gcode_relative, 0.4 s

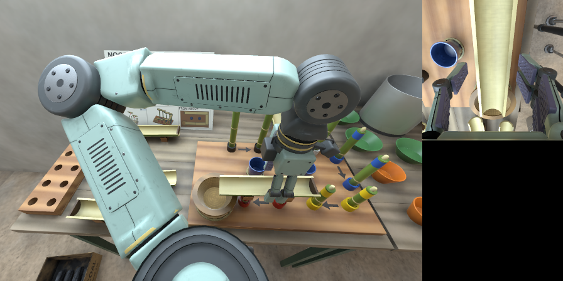R 414 -183 150, 0 0 -100, -98 18 -1, 72. Base. Head -8 48. Camera 234 -11 518, 66 -9 -74, -14 -99 0

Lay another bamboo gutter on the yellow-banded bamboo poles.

G91 G1 X41.1 Y42.8 Z25.9 A0.3 B-0.2 C0.0 S75.9
